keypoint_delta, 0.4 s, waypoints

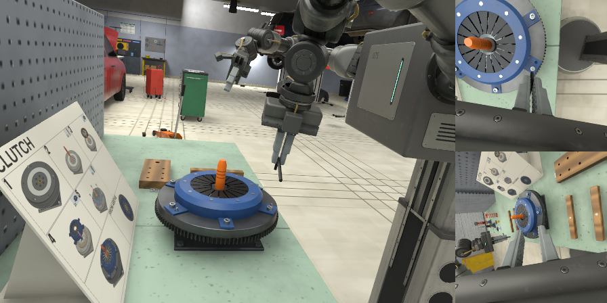R 15 87 1064, -25 58 -77, -15 77 63, 24. L 133 193 637, -6 98 18, 99 8 -8, 5. Base. Camera 406, 3 29 96, 99 -12 0

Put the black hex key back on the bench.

R500500500500500499500500499 L497465513485496521499492531 B500500500
